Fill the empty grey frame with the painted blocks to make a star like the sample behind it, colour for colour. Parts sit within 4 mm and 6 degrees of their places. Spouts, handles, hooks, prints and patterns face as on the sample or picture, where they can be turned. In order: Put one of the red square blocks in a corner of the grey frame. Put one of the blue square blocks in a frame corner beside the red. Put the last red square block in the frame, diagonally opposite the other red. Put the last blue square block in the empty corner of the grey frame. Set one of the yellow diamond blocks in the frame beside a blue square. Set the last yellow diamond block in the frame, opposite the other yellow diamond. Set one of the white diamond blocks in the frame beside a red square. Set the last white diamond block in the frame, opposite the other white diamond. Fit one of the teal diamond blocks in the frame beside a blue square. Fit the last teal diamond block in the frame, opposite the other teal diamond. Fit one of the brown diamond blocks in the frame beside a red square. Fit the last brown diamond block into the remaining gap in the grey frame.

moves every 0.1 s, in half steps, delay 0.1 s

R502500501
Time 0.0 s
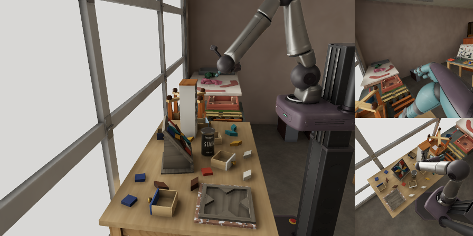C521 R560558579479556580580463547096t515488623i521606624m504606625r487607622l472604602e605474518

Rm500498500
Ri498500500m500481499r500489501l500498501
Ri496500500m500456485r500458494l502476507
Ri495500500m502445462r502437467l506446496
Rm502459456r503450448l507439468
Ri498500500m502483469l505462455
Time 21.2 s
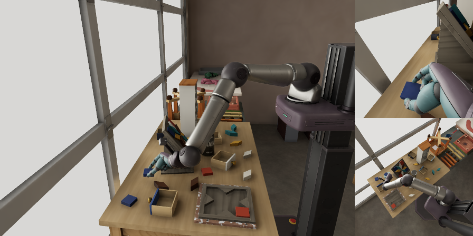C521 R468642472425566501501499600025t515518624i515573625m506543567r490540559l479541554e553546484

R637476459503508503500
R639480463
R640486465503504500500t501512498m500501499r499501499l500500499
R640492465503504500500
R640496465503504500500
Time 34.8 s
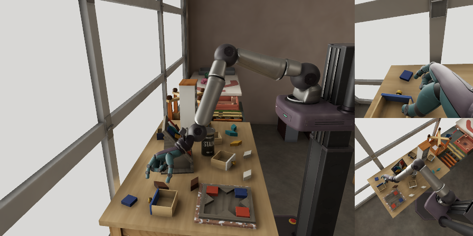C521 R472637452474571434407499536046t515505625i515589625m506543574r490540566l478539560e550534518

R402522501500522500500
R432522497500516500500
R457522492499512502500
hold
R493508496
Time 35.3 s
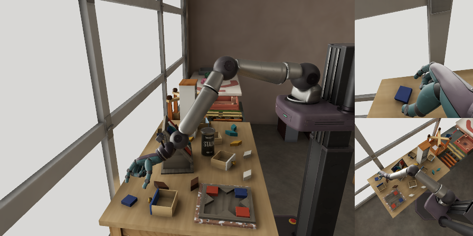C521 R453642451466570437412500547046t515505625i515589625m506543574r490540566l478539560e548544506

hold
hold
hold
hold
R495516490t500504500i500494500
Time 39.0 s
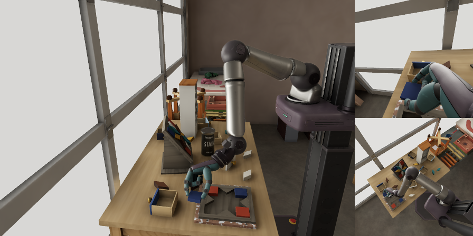C521 R512639428477570433404494527026t515517624i515571625m506545563r490542556l478542551e554528495

R553528493508486499500
R529524496506490500500
R514516499
R507506501
hold
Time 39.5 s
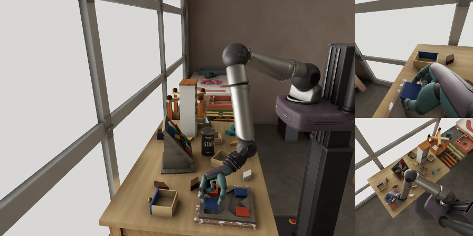C521 R523645426483574435402493517026t515517624i515571625m506545563r490542556l478542551e554530491

hold
hold
R500510503
R500518503
R502522501
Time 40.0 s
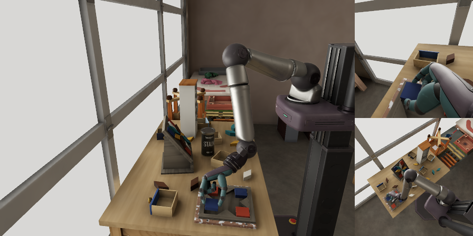C521 R524646426484575435402493517026t515517624i515571625m506545563r490542556l478542551e554530491

R501516498
R500510500494500498500
R499508502490500494500
R497506503
R496504502
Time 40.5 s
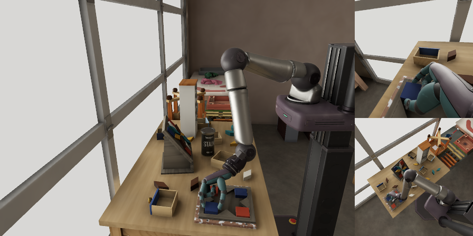C521 R523649426485573433402495517026t515517624i515571625m506545563r490542556l478542551e553534492

hold
hold
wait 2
R502500501498500499500t500506499i501494499
Rt500501500i500499500
Rt500498500i500502500
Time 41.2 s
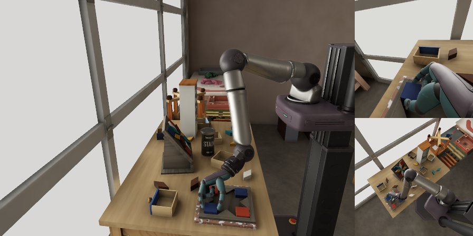C521 R523649426486572432401497517027t514517624i515572625m506545563r490542556l478542551e552535493

Rt500496500i500505500
Rt500493500i500511500m500499503r500500502l500499501
R502498501i500511500m500499506r501497503l501498505
R502488501t501499500i500510500m500500506r500499506l500499503
R502476504m500500506r500499504l501499505
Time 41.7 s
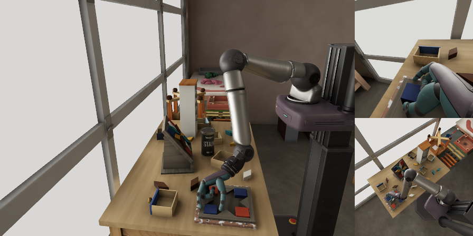C521 R523650425486572432401497517039t514509624i515582625m506543567r490540559l478540554e552536494

R500460506500502500500i500500499m500500505l501499504
R498448512503504500500t500501500i500497500m500500504r500500502
R494440532504510498500i500497500r500500502l500499502
R486434556507516498500r500500502l500500502
R481432587510522498500i500499500m500500501r500500502
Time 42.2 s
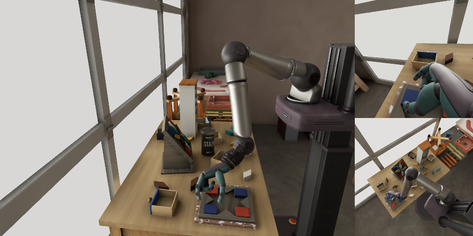C521 R522641428485573433402497520037t515511624i515583625m506544573r490540564l479539559e554528495

R480434609511526496500r500500502
R483434622511526496500
R487432626510524495500
R490430628510522495500
R494426627510520495500
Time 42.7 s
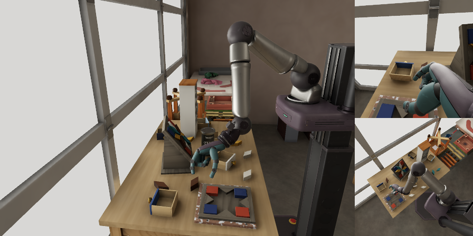C521 R518628450476578442407498536036t515512624i515582625m506544574r490540566l479539560e560511503

R497426626511518493500
R499426628511516493500
R497430629514514493500
R498434632514512493500
R495442632515508492500
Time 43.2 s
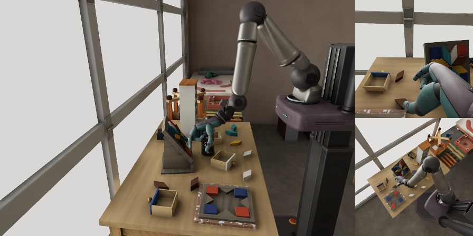C521 R516614475473583451411499546036t515512624i515582625m506544574r490540566l479539560e574493514

R492450635516506490500
R488462640520504488500
R484474642522502487500
R481488642526498485500
R480502641527496484500
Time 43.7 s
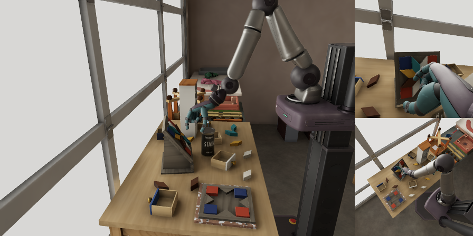C521 R514607503478590463413499549036t515512624i515582625m506544574r490540566l479539560e587483522

R477514638530494483500
R478526636533492483500
R479538635534492482500
R482548632537492481500
R486556627540492481500
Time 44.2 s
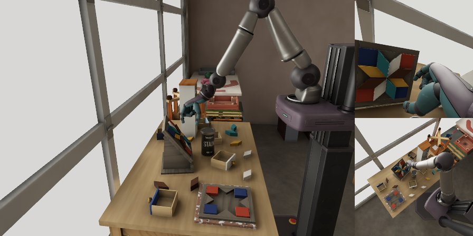C521 R510611531490598482411500545036t515512624i515582625m506544574r490540566l479539560e586485525

R490564623541492480500
R495570620544494480500
R499576615544496480500
R504580609545498481500
R508582602545498481500
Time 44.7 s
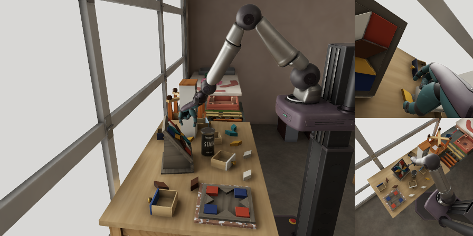C521 R508625556505599509409501541036t515512624i515582625m506544574r490540566l479539560e572496519

R508578586543500484500
R507570566537500484500
R505556541528502489500
R505540522519502493500
R504524511
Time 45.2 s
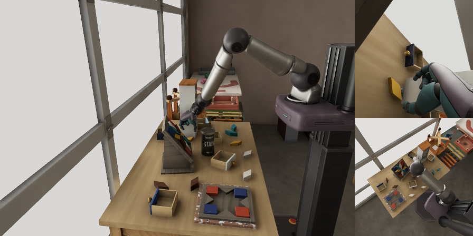C521 R510639571516593533409501541036t515512624i515582625m506544574r490540566l479539560e557517504

R503512505507500498500
hold
hold
hold
hold
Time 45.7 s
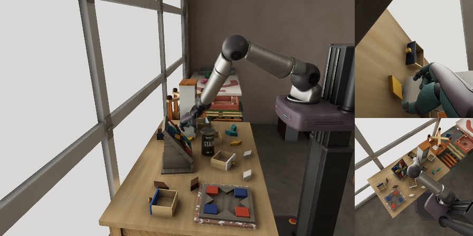C521 R510641572517591537409500541036t515512624i515582625m506544574r490540566l479539560e555523499

hold
hold
R501500498
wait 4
R501516496t500504500i500495500
R498534493
R498548490t500504500i500495500
